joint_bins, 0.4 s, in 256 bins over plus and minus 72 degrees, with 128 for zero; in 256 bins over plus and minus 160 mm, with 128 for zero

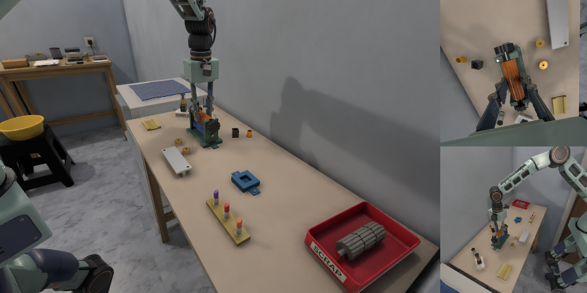R joints 20 46 32 85 -27 57 -49, 599 10 91, 0 0 -100, -93 37 0, 32. Torso joints 370. Base. Camera 94 -440 388, 68 50 -54, 60 -80 1

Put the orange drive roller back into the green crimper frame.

128 129 128 128 128 127 128 41 128 128 128 128
